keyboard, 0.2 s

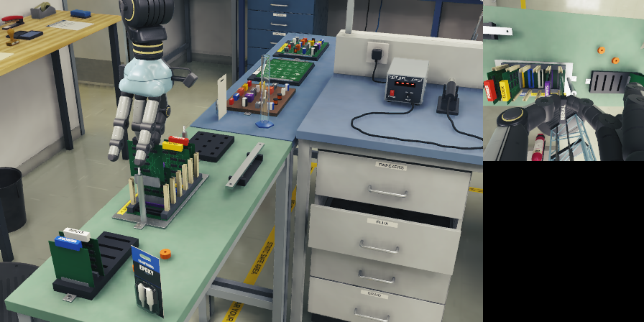R -193 528 1126, -3 100 -6, -33 -7 -94, 4, tips 0 -15 175, 30 106 172, 0 13 178, -30 103 173. Camera 1470, 0 46 89, 100 0 0

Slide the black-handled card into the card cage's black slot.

> d1 f9 x4
